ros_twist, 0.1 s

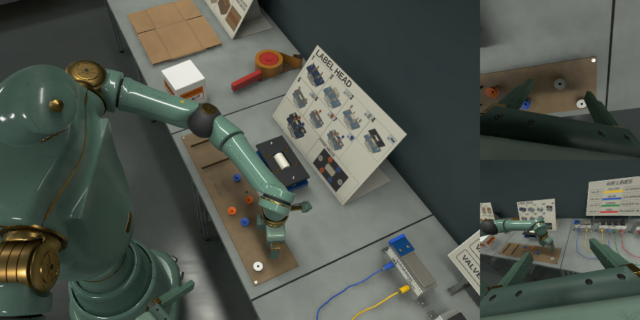R 416 -321 1261, 64 65 -41, 73 -68 5, 110. L 547 -13 911, 0 0 -100, 8 -100 0, 99. Base. Camera 473 -530 2000, -2 58 -81, 100 3 0

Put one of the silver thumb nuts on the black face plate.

right_twist: {linear: {x: 0.000, y: 0.000, z: 0.000}, angular: {x: 0.00, y: 0.00, z: 0.00}}
right_gripper: {position: 0.110}
left_twist: {linear: {x: 0.000, y: 0.000, z: 0.000}, angular: {x: 0.00, y: 0.01, z: -0.04}}
left_gripper: {position: 0.059}
cmd_vel: {linear: {x: 0.000, y: 0.000}, angular: {z: 0.00}}
